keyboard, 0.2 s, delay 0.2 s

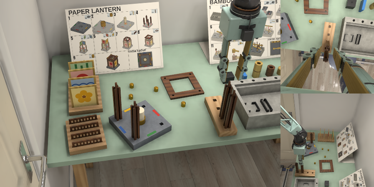R 313 773 985, -1 100 0, 99 1 15, 44. Base. Camera 1019, -1 66 75, 100 1 0

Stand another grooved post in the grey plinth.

> f6 w1
